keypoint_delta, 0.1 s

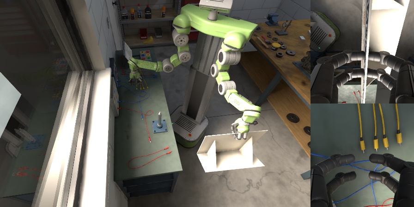R -197 1156 1178, 0 100 -1, 100 0 1, 23, tips 19 -19 131, 18 20 130, -18 20 131, -18 -19 130. L 531 1009 546, 0 100 -1, 10 -1 -100, 0, tips 18 13 129, 18 -2 128, -18 -2 129, -18 13 129. Base. Camera 1250, -1 78 63, 100 1 0

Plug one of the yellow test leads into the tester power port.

R505509516506500499496500506i500500500m500501500r500500500 L500499500500500500500500500t500490493i500516486m500517485r500482487 B500500500
